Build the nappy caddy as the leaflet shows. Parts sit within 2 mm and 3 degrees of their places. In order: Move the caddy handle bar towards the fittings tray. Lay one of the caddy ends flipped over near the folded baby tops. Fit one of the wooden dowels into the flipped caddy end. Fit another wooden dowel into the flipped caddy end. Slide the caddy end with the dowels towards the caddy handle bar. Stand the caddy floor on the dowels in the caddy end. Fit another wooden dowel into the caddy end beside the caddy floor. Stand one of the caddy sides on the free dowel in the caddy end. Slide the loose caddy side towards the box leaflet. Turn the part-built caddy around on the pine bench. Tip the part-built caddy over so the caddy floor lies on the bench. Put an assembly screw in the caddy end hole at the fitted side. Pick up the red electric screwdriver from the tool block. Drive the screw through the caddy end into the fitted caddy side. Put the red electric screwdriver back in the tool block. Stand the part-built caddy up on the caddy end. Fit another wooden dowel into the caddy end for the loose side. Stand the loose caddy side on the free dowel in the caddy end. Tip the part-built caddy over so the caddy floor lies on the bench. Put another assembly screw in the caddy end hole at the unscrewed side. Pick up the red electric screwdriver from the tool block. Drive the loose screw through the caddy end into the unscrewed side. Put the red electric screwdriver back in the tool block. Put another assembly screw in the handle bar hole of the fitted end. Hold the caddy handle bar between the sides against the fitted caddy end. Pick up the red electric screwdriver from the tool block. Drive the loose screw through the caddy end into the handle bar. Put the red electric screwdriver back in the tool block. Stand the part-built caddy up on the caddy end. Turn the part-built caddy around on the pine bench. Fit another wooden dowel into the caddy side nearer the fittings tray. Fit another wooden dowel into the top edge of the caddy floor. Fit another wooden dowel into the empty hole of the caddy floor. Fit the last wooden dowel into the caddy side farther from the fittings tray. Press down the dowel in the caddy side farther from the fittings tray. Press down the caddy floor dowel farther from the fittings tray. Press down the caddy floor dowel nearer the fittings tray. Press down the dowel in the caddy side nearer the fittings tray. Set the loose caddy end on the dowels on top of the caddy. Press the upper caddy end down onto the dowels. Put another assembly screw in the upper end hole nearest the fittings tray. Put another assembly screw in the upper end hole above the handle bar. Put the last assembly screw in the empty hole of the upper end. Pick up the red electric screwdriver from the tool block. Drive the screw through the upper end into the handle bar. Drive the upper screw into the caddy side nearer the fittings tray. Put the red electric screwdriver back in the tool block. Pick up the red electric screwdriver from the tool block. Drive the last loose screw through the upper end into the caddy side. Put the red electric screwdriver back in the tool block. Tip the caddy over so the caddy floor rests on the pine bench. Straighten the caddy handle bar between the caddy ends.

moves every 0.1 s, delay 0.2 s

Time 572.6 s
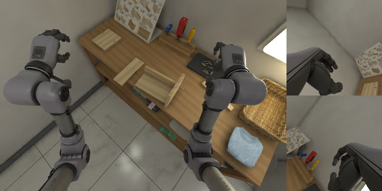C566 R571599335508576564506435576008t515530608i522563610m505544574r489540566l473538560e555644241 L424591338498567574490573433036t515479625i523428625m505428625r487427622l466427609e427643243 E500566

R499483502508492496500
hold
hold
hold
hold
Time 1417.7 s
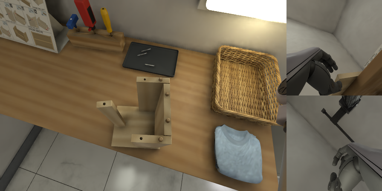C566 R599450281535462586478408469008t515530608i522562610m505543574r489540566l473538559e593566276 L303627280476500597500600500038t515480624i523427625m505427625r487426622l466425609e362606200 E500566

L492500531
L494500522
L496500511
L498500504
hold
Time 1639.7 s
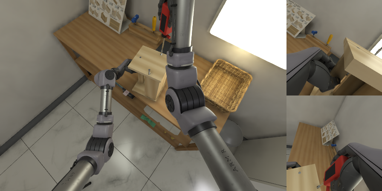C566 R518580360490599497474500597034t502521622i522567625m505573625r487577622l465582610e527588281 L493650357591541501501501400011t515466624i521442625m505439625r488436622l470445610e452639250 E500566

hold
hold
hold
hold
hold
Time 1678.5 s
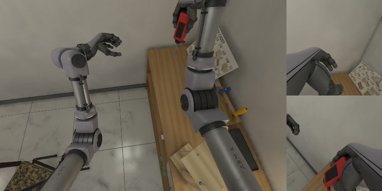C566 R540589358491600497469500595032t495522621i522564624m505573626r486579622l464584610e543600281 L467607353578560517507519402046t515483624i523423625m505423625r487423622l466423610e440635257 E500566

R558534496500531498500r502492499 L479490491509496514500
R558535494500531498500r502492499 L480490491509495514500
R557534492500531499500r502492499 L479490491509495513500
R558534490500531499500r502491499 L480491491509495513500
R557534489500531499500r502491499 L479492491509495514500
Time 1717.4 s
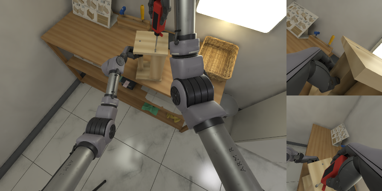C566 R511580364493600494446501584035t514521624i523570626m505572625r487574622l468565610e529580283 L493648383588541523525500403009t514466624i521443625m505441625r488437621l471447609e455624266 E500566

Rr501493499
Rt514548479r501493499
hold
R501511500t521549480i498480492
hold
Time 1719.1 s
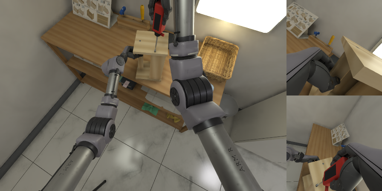C566 R511581364493600494446501584034t502520622i522566624m505572625r487577621l468565610e529581283 L493648383588541523525501403009t515465624i521443625m505440626r488437622l471447609e455624266 E500566

hold
hold
hold
R501513499
hold
hold
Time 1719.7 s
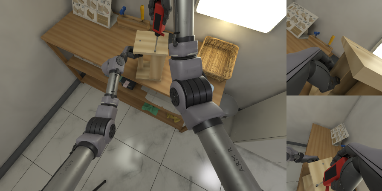C566 R511581364493600494446501584034t501520622i522565624m505572625r487577621l468565610e529581283 L493648383588541523525501403009t515465624i521443625m505440626r488437622l471447609e455624266 E500566

hold
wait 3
R500512500
Lt511460478m500519489
hold
R501513499
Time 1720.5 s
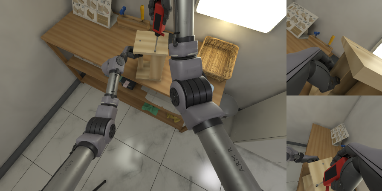C566 R511581364493600494446501584034t501520622i522565624m505572625r487577621l468565610e529581283 L493648383588541523525501403009t515466624i521443625m505440625r488437622l471447609e455624266 E500566

hold
R501512499
hold
hold
R501513500
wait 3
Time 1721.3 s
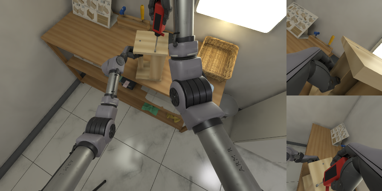C566 R511581364493600494446501584034t500520622i522565624m505572625r487577621l468565610e529581283 L493648383588541523525501403009t515466624i521443625m505440625r488437622l471447609e455624266 E500566

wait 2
R501511499499500500500
R500510498499498500500
R500508497499496500500
R500507497499494500500
R501506497499494500500
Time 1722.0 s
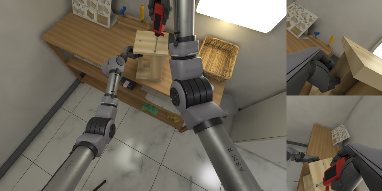C566 R511581363493600494443501582034t501520622i522566624m505572625r487577621l468565610e529580283 L493648383588541523525501403009t515466624i521443625m505440625r488437622l471447609e455624266 E500566

R500505497499494500500
hold
R500505499499499500500
hold
Rt517548480 L500500499
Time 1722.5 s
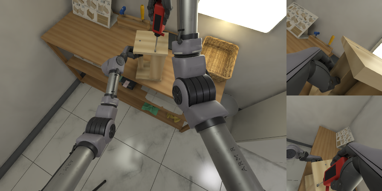C566 R511581363494600493436501577034t502520622i522566625m505572626r487577621l468565610e531579284 L493648383588541523525501403009t515466624i521443625m505440625r488437622l471447609e455624266 E500566

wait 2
R500504499t515542485i499481493m500485495r500495499 Lt509460478m500519488r500509497
Rt514535490i499486495m500488496
R500503499t513527495i499490497m500490497r500497500
Rt512522497i499492498m500491498
R500503499499498500500t512519498i500494499m500492499r500498500
R500503499499495500500t511517498i500495499m500493499
R500503499500493500500t510516498
R501503499500492500500t508514498i500495498m500494498r500499500
R501503499500491500500t506513498
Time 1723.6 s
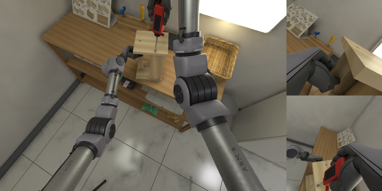C566 R511581362494600492432501573036t504519623i522567625m505573626r487577622l468565610e532578284 L493648383588541523525501403009t515466624i521443625m505440625r488437622l471447609e455624266 E500566

R501503500499491500500t504512498
R500503500499491501500t504512499i500494499
R500502499500491501500i500495499m500495499
R501502499500492500500t508512500i500498500
R501503499500493500500
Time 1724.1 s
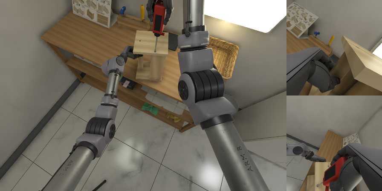C566 R511581362494599491421501561036t501518622i522566624m505573626r486578622l468565610e535574285 L493648383588541523525501403009t515466624i521443625m505440625r488437622l471447609e455624266 E500566

R501503500500495500500
R500503500500497501500
hold
R500503500499500500500
hold
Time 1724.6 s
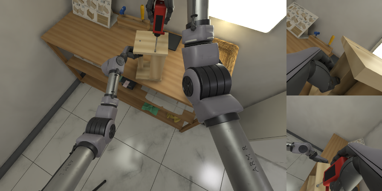C566 R512581362495599491414500552037t500518623i522566625m505574626r486578622l468565610e536571286 L493648383588541523525501403009t515466624i521443625m505440625r488437622l471447609e455624266 E500566

hold
hold
R500502499
R500501499
R500500500
hold
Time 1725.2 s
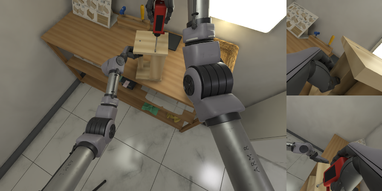C566 R512581362495599491414500551037t501518623i522566625m505574626r486578622l468565610e536570286 L493648383588541523525501403009t515466624i521443625m505440625r488437622l471447609e455624266 E500566

R500499500
hold
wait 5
R500499501501500500500
R500498500501499500500 Lr500509496
R500498500500497500500
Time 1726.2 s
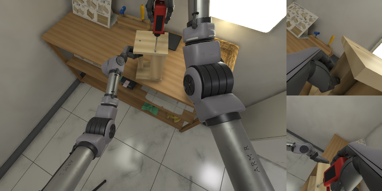C566 R512581362495599491414501551037t501518623i522566625m505574626r486578622l468565610e536570286 L493648383588541523525501403009t515466624i521443625m505440625r488437622l471447609e455624266 E500566

R500498500500495500500
R501498501500493500500
R501498501500492500500
R501498501501492500500
R501499501501493500500
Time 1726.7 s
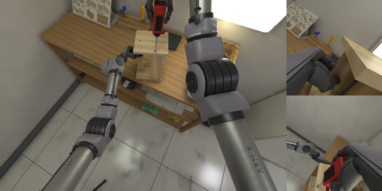C566 R512580362496599490409501542038t504518623i522568625m505574626r487577622l468565610e537563286 L493648383588541523525501403009t515466624i521443625m505441625r488437621l471447609e455624266 E500566

R501499501500496500500
R501499500500497500500
hold
hold
hold
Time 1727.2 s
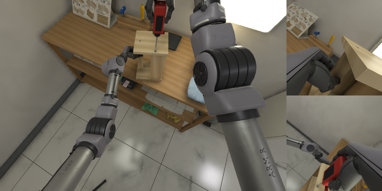C566 R512580362497599490406501533038t507518624i522569625m505574626r487577622l468565610e538557286 L493648383588540523525501403009t515466624i521443625m505441625r488438621l471447609e455624266 E500566

Rt501523495i500489497m501491497r500497500
R500500501t504539487i499481494m501486496r500495499
Rt506549479i498475490m501482494r501493499
hold
R500500500t511548480i498475490m500480493l500499500
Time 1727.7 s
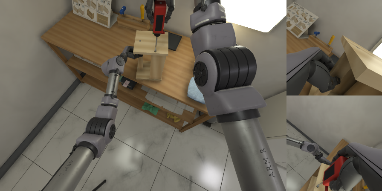C566 R512581362497599490406500533035t502521623i522567625m505574626r487577622l468565610e538557286 L493648383588541523525501403009t515466624i521443625m505441625r488438621l471447609e455624266 E500566

hold
Rt513547480r501491498
R500501500500499500500i498476491
hold
hold
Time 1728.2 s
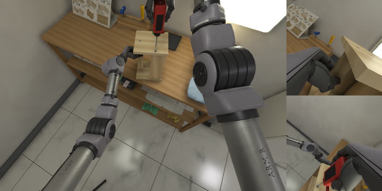C566 R512581362497599490406500533034t500521623i522566625m505574626r486577622l468564610e538557286 L493648383588541523525501403009t515466624i521443625m505441625r488438621l471447609e455624266 E500566

hold
hold
R500502500
hold
R500503500
hold
R500504500
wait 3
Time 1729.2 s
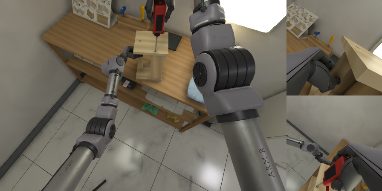C566 R512581362497600491406500533034t500521622i522567625m505574626r486577622l468564610e538558286 L493648383588541523525500403009t515466624i521443625m505441625r488438621l471447609e455624266 E500566

R500505500
Rt525546483i499483493m500478493
Rt528546483i499485494
R502504502t530547483m500479493
hold
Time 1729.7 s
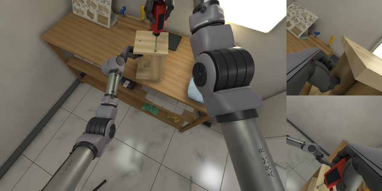C566 R512581362496599490405499530029t488522619i522560623m505573626r486578621l468564610e538558286 L493648383588541523525501403009t515466624i521443625m505441625r488437621l471447609e455624266 E500566

R502505502t532548482r500492499
hold
R501505502t533549481m500479492r500492499
hold
Rt529549479i499481492r500492499
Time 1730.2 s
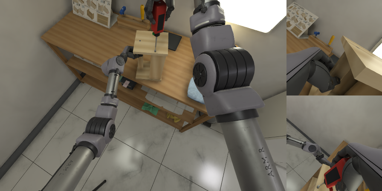C566 R512581362496599491405499530031t492521620i522562624m505574626r487577622l468564610e538558286 L493648383588541523525501403009t515466624i521443625m505441625r488437621l471447609e455624266 E500566

R501506501
Rt529550479r500493499
hold
R501507501
hold
Rt530551478r499493499
hold
R501508501
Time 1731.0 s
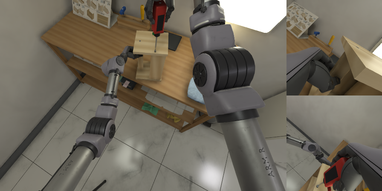C566 R512581362497600491405500530033t496520621i522563624m505574626r487576622l468564610e538558285 L493648383588540523525501403009t515466624i521443625m505441625r488437621l471447609e455624266 E500566

Rt529551477r499493499
hold
R500509500r499493499
Rt528551477r499493499
Ri498479491r499493499
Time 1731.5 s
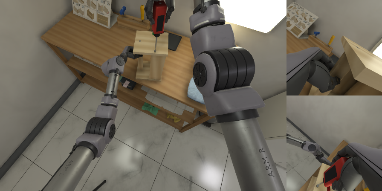C566 R512581362497600491405500530034t499520622i522564624m505574626r487576622l468564610e538558285 L493648383588540523525501403009t515466624i521443625m505441625r488437621l471447609e455624266 E500566

Rr499494499
Ri498478491r499494499
Rr499494499
Rr499494499
Rr499494499
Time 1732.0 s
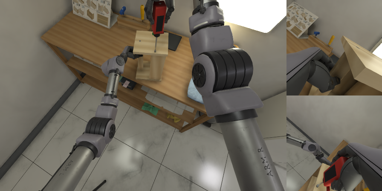C566 R512581362497600491405500530034t501520622i522565624m505574626r487575622l468564610e538559286 L493648383588540523525501403009t514466624i521443625m505441625r488437621l471447609e455624266 E500566

Rr499494499
Rr499494499
R501510501r499494499
Rr499494499
R501509501t519550479m500480494r500493499
hold
R500509501498505500500
R500509500499506500500
R500509500499507500500
R501509500499507500500
R501509501498507500500t528549481i498481493m500479493
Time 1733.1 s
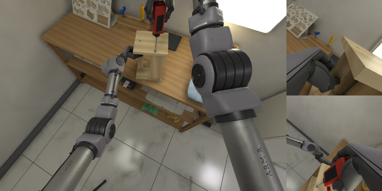C566 R512581362497600492406499533032t494521621i522563624m505574626r487577622l468564610e538562286 L493648383588540523525501403009t515466624i521443625m505441625r488437621l471447609e455624266 E500566

R501510501498507499500t530549480i499482493
R501510501499508499500
R501509501499508499500t526548481i498481492m500480493r501493498
R501509500499508499500
R501509501498508499500
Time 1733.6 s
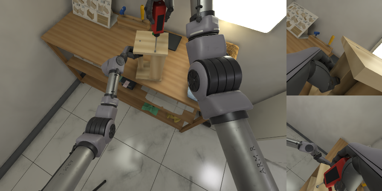C566 R512582362495600492408499539031t492521620i522562624m505574626r487577622l468564610e537567286 L493648383588540523525501403009t514466624i521443625m505440625r488437621l471447609e455624266 E500566

R501509500499508499500
R501509500499507499500
R500510499499507499500
R500510499498506500500
R500510499498506500500
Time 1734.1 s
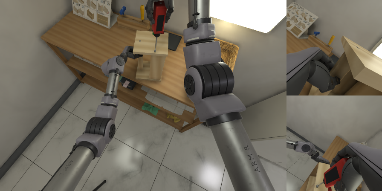C566 R512582362495600492412499547031t493521621i522561624m505573626r487577621l468564610e536571286 L493648383588540523525501403009t514466624i521443625m505440625r488437621l471447609e455624266 E500566

R501510499498506500500
R500510499499506499500
R500510499499506499500
R500510499499506500500
R500510499498506500500
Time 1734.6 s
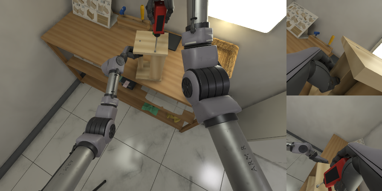C566 R511582362494600493415499553031t492521620i522561624m505573626r487577621l468564610e535574285 L493648383588540523525501403009t514466624i521443625m505440625r488437621l471447609e455624266 E500566

R500511499498506500500
R500510499498506500500
R501510499499506500500
R501510499499506499500
R500511499
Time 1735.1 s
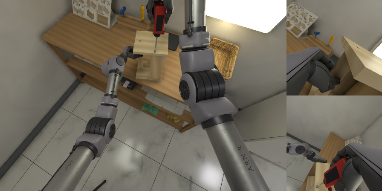C566 R511582362494600493420499559031t492521620i522561624m505573626r487577621l468564610e534576285 L493648383588540523525501403009t514466624i521443625m505441625r488437621l471447609e455624266 E500566

R500511499498503500500
R501510499
hold
hold
hold
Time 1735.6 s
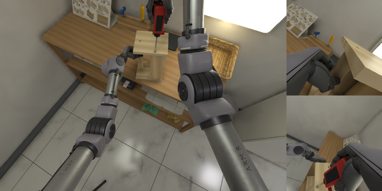C566 R511582363494600493421499562031t492521620i522561624m505573626r487577621l468564610e534577285 L493648383588540523525501403009t514466624i521443625m505441625r488437621l471447609e455624266 E500566

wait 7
R501509499
R501507499
R501505499499501500500
R501503499499500500500
R501502499499498500500
R501500499499497500500
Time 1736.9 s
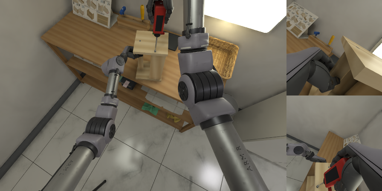C566 R511582362494600493421499561031t493521621i522562624m505573626r487577621l468564610e534576285 L493648383588540523525501403009t514466624i521443625m505440625r488437621l471447609e455624266 E500566

R501500500500495500500
R502499500500493500500
R502499500500491500500t522549481i498479491r501494499
R501499500500491500500
R500499500500493500500t518549480i498477490
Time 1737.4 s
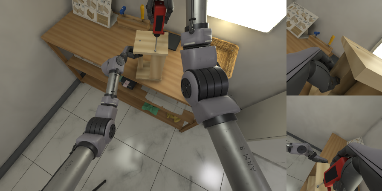C566 R512582362494599491415500553033t497521622i522564625m505574626r487576621l468564610e536571286 L493648383588540523525500403009t515466624i521443625m505441625r488437621l471447609e455624266 E500566

R500499500500495500500
hold
R501500501t517548480
R501500501501500500500
hold
